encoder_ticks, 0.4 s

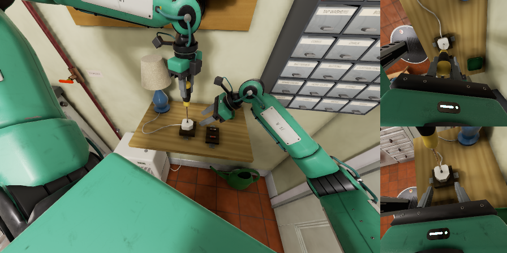R joints 64 6 -58 96 -94 80 -29, 490 179 954, -22 66 -72, 95 32 0, 56. L joints -27 136 43 119 -52 76 -45, 463 243 1078, 1 0 -100, 99 -12 1, 28. Torso joints 542. Camera 123 40 1332, 58 32 -75, 49 -87 0
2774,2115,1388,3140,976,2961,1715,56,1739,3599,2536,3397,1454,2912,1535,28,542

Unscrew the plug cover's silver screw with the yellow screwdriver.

2771,2113,1390,3139,974,2963,1714,56,1737,3600,2531,3396,1454,2907,2081,0,543
